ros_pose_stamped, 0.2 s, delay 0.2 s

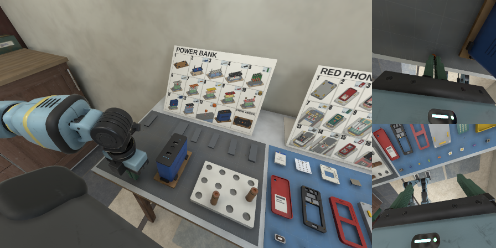R 371 -313 229, 0 0 -100, 0 -100 0, 110. L 338 299 20, -1 1 -100, 7 -100 -1, 5. Base. Head 28 43. Camera 203 39 466, 64 34 -68, 47 -88 0
right_pose: {position: {x: 0.3710, y: -0.3129, z: 0.2285}, orientation: {x: -1.000, y: 0.001, z: 0.000, w: 0.001}}
right_gripper: {position: 0.1100}
left_pose: {position: {x: 0.3379, y: 0.2986, z: 0.0200}, orientation: {x: -0.999, y: -0.033, z: 0.003, w: 0.004}}
left_gripper: {position: 0.0050}
base: {forward: 0.0000, left: 0.0000, turn_left: 0.000}
head: {pan: 0.490, tilt: 0.752}

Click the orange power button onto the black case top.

right_pose: {position: {x: 0.3711, y: -0.3128, z: 0.2285}, orientation: {x: -1.000, y: 0.001, z: 0.001, w: 0.001}}
left_pose: {position: {x: 0.3395, y: 0.2973, z: 0.0461}, orientation: {x: -0.999, y: -0.033, z: 0.003, w: 0.003}}
left_gripper: {position: 0.0075}
base: {forward: 0.0000, left: -0.0001, turn_left: 0.000}
